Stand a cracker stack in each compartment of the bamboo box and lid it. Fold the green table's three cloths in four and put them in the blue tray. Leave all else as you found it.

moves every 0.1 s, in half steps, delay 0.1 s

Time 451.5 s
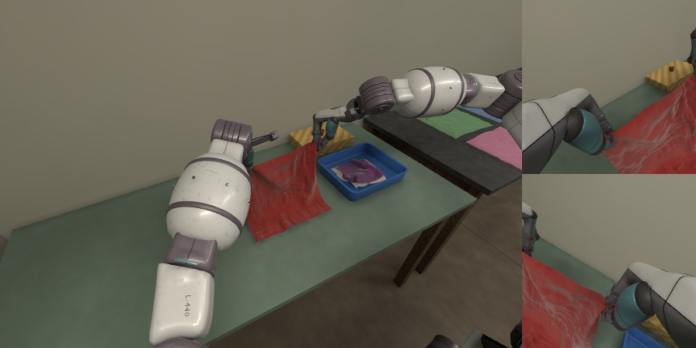C540 R544629437479598494442492581000t522550653i531564655m506557653e686589435 L483628409514598513532508406000t518450654i526436655m506440652e469601265

R488530530500500500500 L486530529
R488532530 L488532530500500500500
R486532529 L486532529e501506520
R486532529 L486532529500500500500
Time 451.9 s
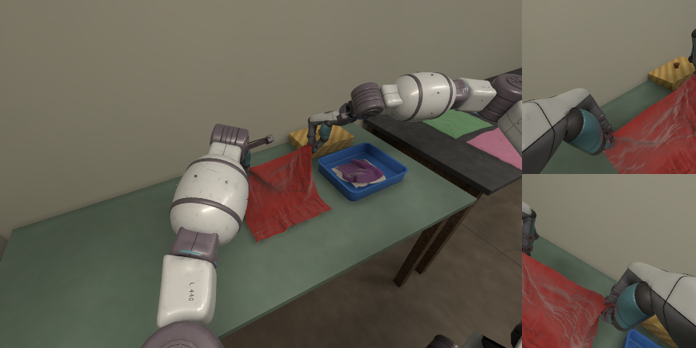C540 R541636444479598494442493581000t522550653i531564655m506557653e684592436 L480635415514598512533507406000t518450654i526436655m506440652e469603270

R487532527 L486530529
R486530529e489508502 L486532529
R486532529 L487532527
R486530529 L485532526
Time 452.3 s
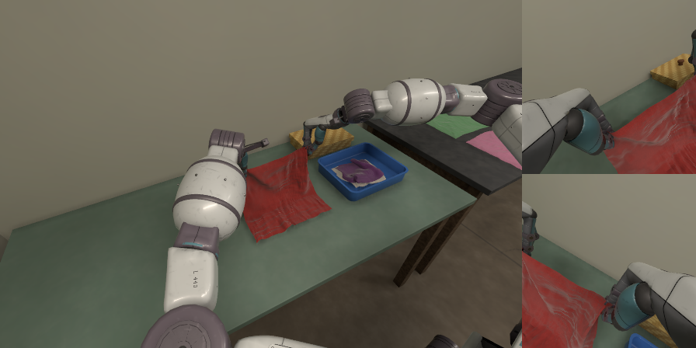C540 R538643450479598494442493581000t522550653i531564655m506557653e681595437 L477642422515598512533507406000t518450654i526436655m506440652e470605276

R489534528 L486532529
R488532530 L486532529
R486532529 L486534529502500501500
R486532529502502501500 L487532527
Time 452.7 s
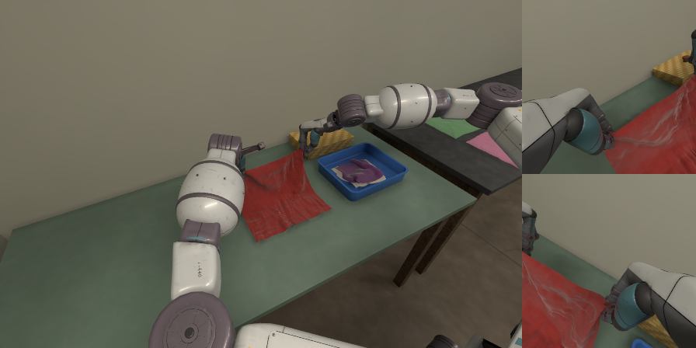C540 R535649456479598494442493581000t522550653i531564655m506557653e679599437 L474648428515598512533507406000t518450654i526436655m506440652e470608281

R485532526 L487532527503500502500
R487532527503500502500e489512502 L487532527e505510522
R489534528 L486532529e506508520
R489530528502500504500 L489530528502500501500
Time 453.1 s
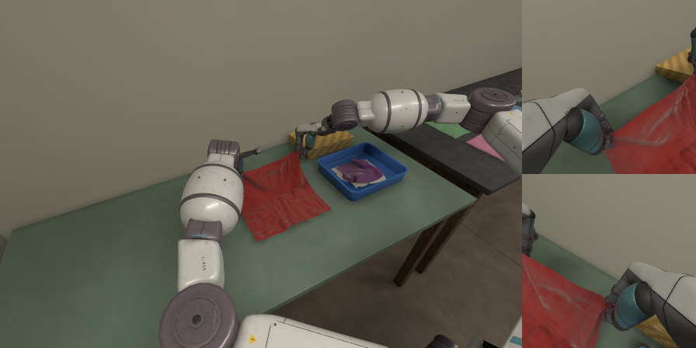C540 R532656462479598495442492581000t522550653i531564655m506557653e676602438 L471655434514598514533508406000t518450654i526436655m506440652e471612286

R488530526 L488530526503500502500
R489524521 L489526521
R492518516502500501500 L492518516
R496510509 L495508508502498501500
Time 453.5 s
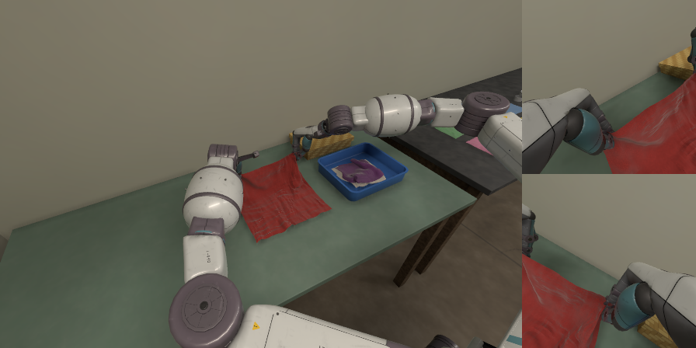C540 R530662467477597495442490581000t522550653i531564655m506557653e673606438 L469662439514598515532510406000t518450654i526436655m506440652e473614291

hold
hold
hold
hold
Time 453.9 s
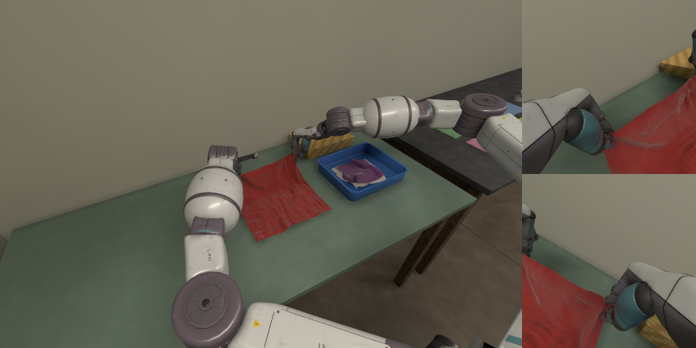C540 R529663468477597496442490581000t522550653i531564655m506557653e673607438 L468663440513598516533510406000t518450654i526436655m506440652e473615292

hold
R501500498
R503502492502500501500 L503502492502500501500
R506506483505500503500 L508506484505500503500
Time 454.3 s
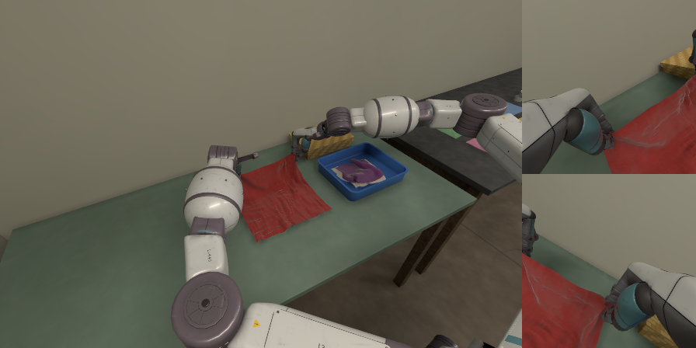C540 R529663468477597496442489581000t522550653i531564655m506557653e673607438 L468663440513598516533511406000t518450654i526436655m506440652e473615292

R512510474508500505500 L510510473509500504500
R516512468510500506500e526508500 L516512468512500503500
R518514464510502506500e526510500 L517514463512500503500
R517514463510500506500e526514500 L518514464511500505500
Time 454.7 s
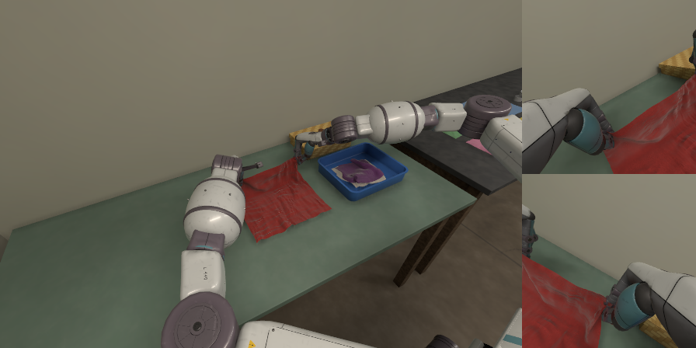C540 R532666463473596502443482580000t522550653i531563655m506557653e677608438 L471665435511597523533518407000t518450654i526436655m506440652e471617284

R515516465509500508500e526518500 L518516464511500505500e491508447
R517514466509500508500e524518499 L517514466512502503500
R518516464510500506500e524520499 L515516465512502503500
R515516465510500506500e517520499 L517516463511500502500
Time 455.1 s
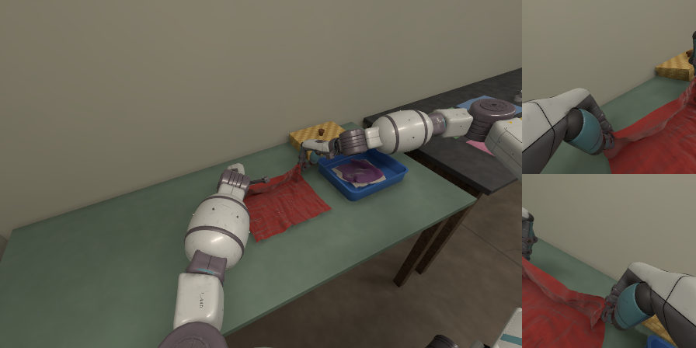C540 R535668456468594509445473579000t522550653i531563655m506557653e683611438 L474668428508595531531527409000t518450654i526436655m506440652e469619273

R515516465510500506500 L517516463509500504500
R515516465510500506500 L515516465511500505500
R517518466510500506500 L516516468511500505500
R517516466507500507500 L517518466511500502500
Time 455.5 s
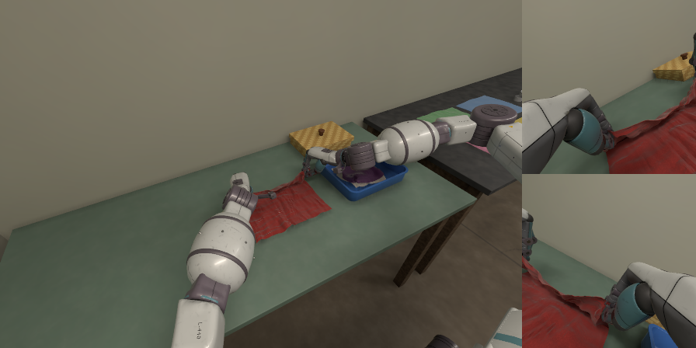C540 R539672448463591517446464576000t522550653i531563655m506557653e687616438 L478671420505592539531535412000t518450654i526436655m506440652e468624263

R517516466507500507500e514520497 L515516465511500502500
R514518466508500505500e513516499 L515516465509500504500
R514518466507500504500e508518498 L515516469508500503500
R514518471505500503500e508518498 L514518471506500502500
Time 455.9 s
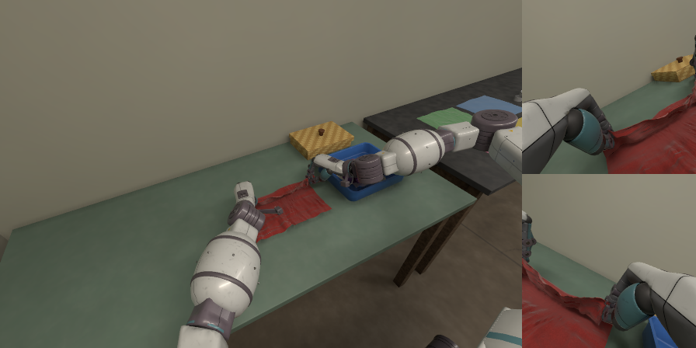C540 R542675440459588522448457574000t522550653i531563655m506557653e690622437 L481675412502589546530543415000t518450654i526436655m506440652e469630251

R511512479503500502500 L511512479
R507510485502500501500 L508508484503500502500
R504506493502500501500
L499502497
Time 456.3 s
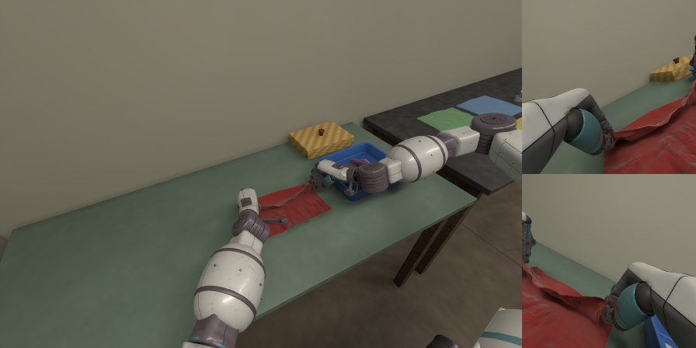C540 R544677437457587524449455573000t522550653i531563655m506557653e691624437 L483677409501588548529545416000t518450654i526436655m506440652e469632248

hold
hold
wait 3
R502500494 L502502494
R504502486 L504502486
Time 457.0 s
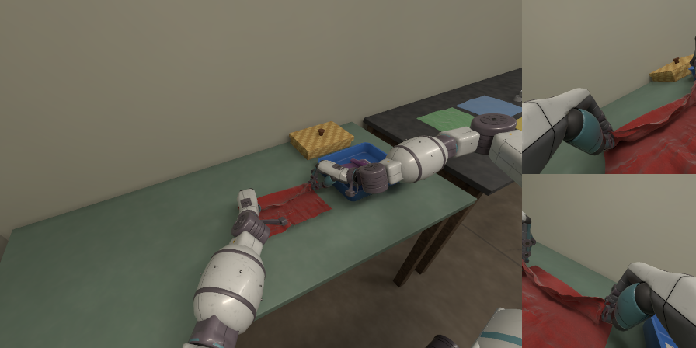C540 R544677437457587524449455573000t522550653i531563655m506557653e691624437 L483677409502588548529545416000t518450654i526436655m506440652e469632247

R507504478 L505504477
R507504474 L507504474
R508504472e496502500 L507504471
R509506470e497500501 L508504472
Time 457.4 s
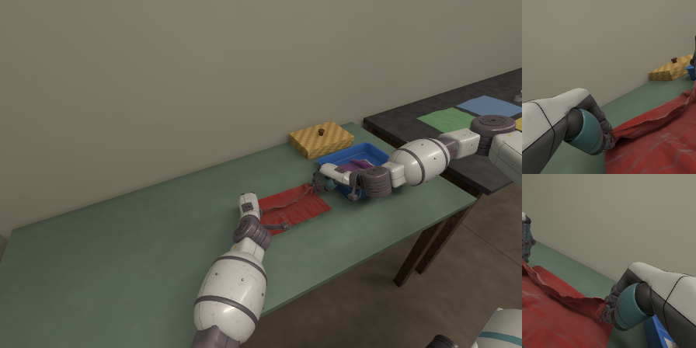C540 R545678433457587524449454573000t522550653i531563655m506557653e692626437 L484677404501588548530546416000t518450654i526436655m506440652e470632243

R509508470 L509508470
R509510470 L509510470
R510508473 L511510472
R512510474 L510510473
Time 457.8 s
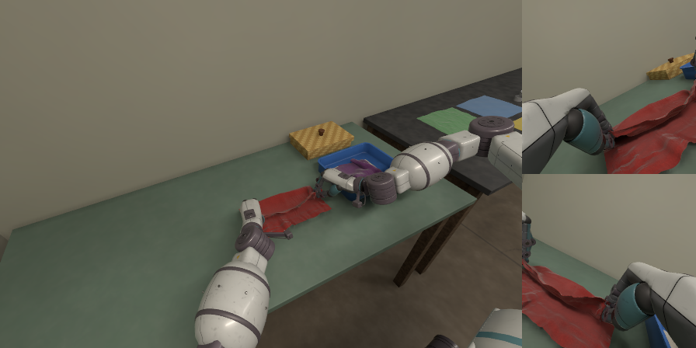C540 R547680426457587524449454573000t522550653i531563655m506557653e691627437 L486679398501588548529546416000t518450654i526436655m506440652e471632237

R511510476 L511510476e504496479
R510512478 L511510479e503494481
R508510484 L508508484
R506508487 L506508487
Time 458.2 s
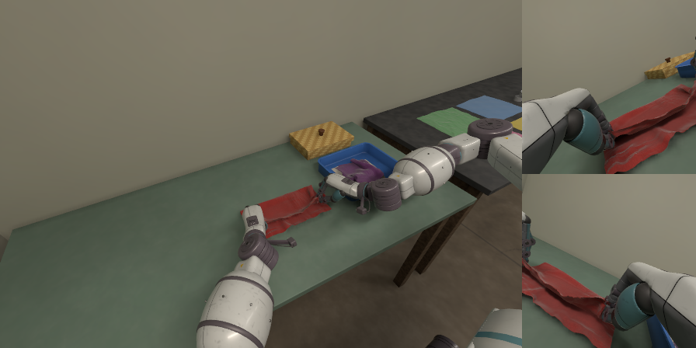C540 R550682421457587524449454573000t522550653i531563655m506557653e691629437 L488681393501588548529546416000t518450654i526436655m506440652e471632233

hold
hold
hold
hold
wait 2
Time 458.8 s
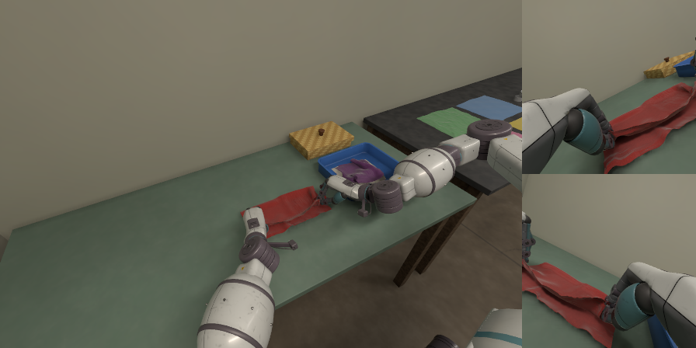C540 R550682420457587524449455573000t522550653i531563655m506557653e691630437 L489682392502588548529545416000t518450654i526436655m506440652e472632231

hold
R500502500502500501500 L500502500503500499500
R502502501505500503500 L501504498506500502500
R501504503508500505500e503508499 L501506498508500503500
R500506504508500505500e503510499 L501506498509500504500
R500508504507500507500e501510498 L500504500511500505500
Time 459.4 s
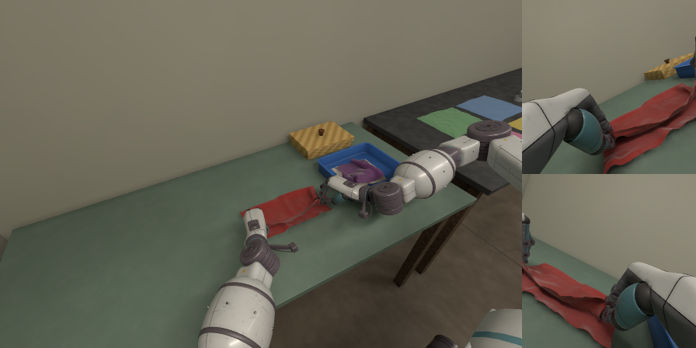C540 R550683421455585528450450571000t522550653i531563655m506557653e692631436 L489682392501586552529549418000t518450654i526437655m506440652e472634230

R501508503507500507500 L500506500511500505500
R501504503508500505500 L500504500508500503500
R501502503 L501504498506500502500
R501500503503500502500
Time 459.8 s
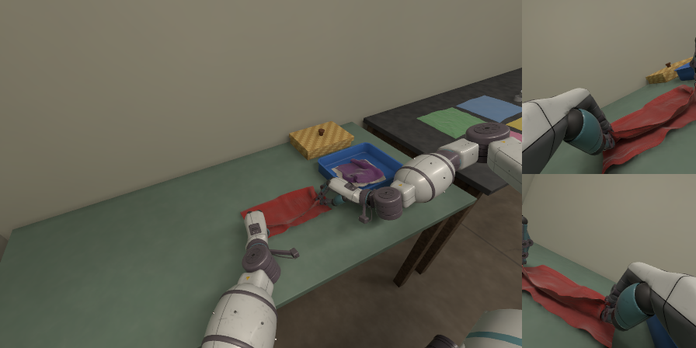C540 R550684422452582532452445568000t522550653i531563655m506557653e692633436 L489683392499582557528555421000t518450654i526437655m506440652e473637228

hold
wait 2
Rm500496497 Lt506472488m500505498
Rt502517493i499490495m500502499 Lt505481492i502513495m500499500
Rt500498498i499508501m499517502 Lt504503498i503492501m500487502
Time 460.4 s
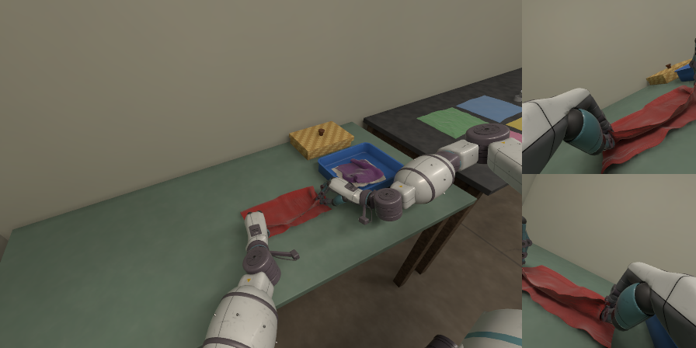C540 R550684422451581533452444567000t522550653i531563655m506556652e692634436 L489683392498582558527556422000t518450654i526437655m506440652e473638228

Rt499482500i499519500m500522502 Lt503517500i502481501m500479502
Rt500479501i499519500m500518501 Lt503520501i502477500
Ri500518499m500515500 Lt501517501i501483499m500486501
Rt500493500i500507499 Lt500506500i501493499
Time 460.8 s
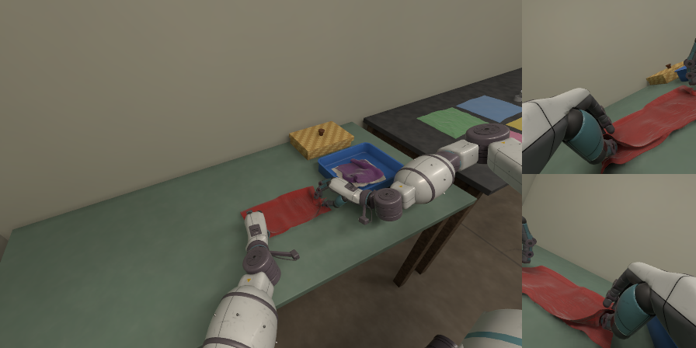C540 R550684422451581533452444567022t521536653i530579655m506577654e692634436 L489683392498582558527556422022t521464653i529421655m506422654e474638228

Rt500499500m500505501
Ri500499500
hold
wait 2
R508500498498500499500 L500498493498500499500
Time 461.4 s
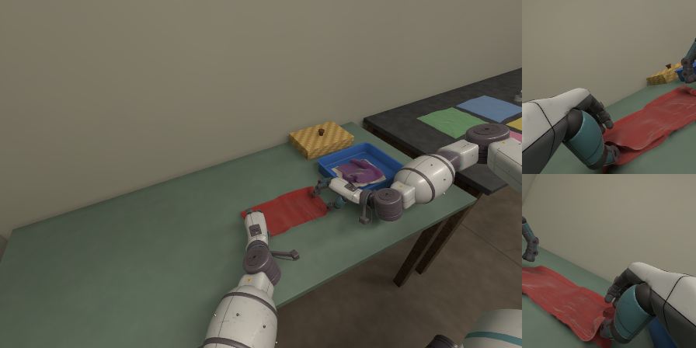C540 R550684422451581533452444567035t521530653i530586655m506586655e692634436 L489683392498582558527556422036t521470653i530414654m506414655e474638228

R518496495497500498500 L499496483496500500500
R528488494495498497500 L503488473494502498500
R530482493494496494500 L504480472494504498500
R524470496494494491500 L502472478491508499500
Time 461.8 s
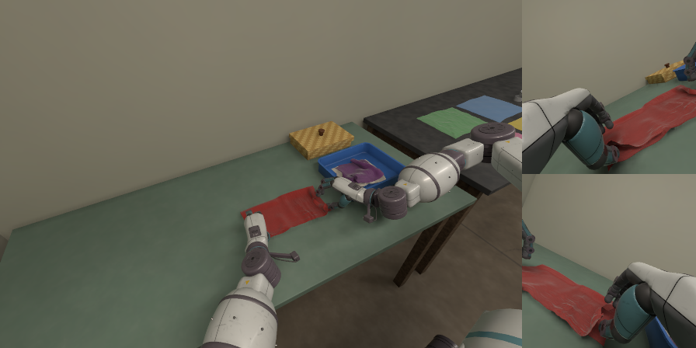C540 R554682421453583530451447568035t521530653i530586655m506586655e696632436 L489682388500583555527553420036t521470653i530414654m506414655e474635225

R514462497494490491500e529452500 L500464488488512500500
R509460501494488491500 L502462497488512500500
R506462502494488491500 L501464498488512500500
R503470502494490494500 L501472498491510499500
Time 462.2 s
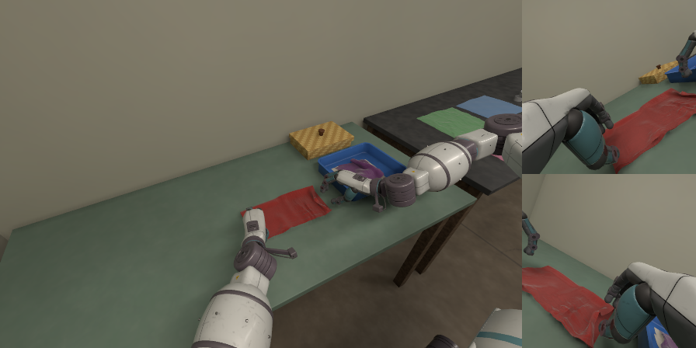C540 R557675420456587524443453567035t521530653i530586655m506586655e702624435 L490675385503587549521547414036t521470653i530414654m506414655e473628223

R502478501496494495500 L499478497494506498500
hold
R500496500
hold
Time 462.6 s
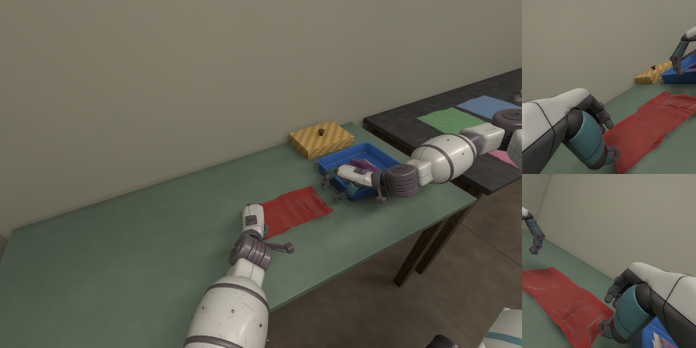C540 R558671420458588520439456566035t521530653i530586655m506586655e705620435 L490671385506589546518544412036t521470653i530414654m506414655e473624224

hold
R494498506499492497500t500498500i500501500m500502500 L505498503496508502500t500501500i500499500m500499500
R486496510500484493500t500495500i500505500m500505500 L510496506493514503500t500505500i500495500m500495500e494478513
R478492516499478490500t500492500i500508500m500508500 L515494510491522503500t500508500i500492500m500492500
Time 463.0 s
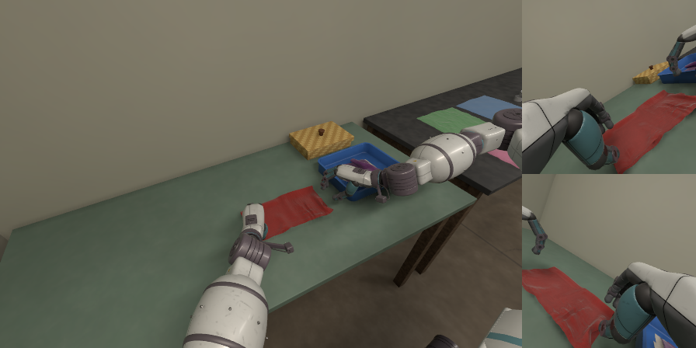C540 R557671421458589518436457563037t521529653i530587655m506587655e705619435 L490671385506590544514543411037t521470653i530413654m506413655e473623224

R471490519499474487500t500490500i500510500m500510500e492458502 L520492510490528505500t500510500i500490500m500490500
R470490521499470487500t500489500i500511500m500511500e492450502 L521492511488532507500t500511500i500490500m500490500
R470488521499468487500t500489500i500511500m500511500 L523490512487532506500t500511500i500489500m500489500
R470488521497468486500t500489500i500511500m500511500 L524492511487532506500t500511500i500489500m500489500
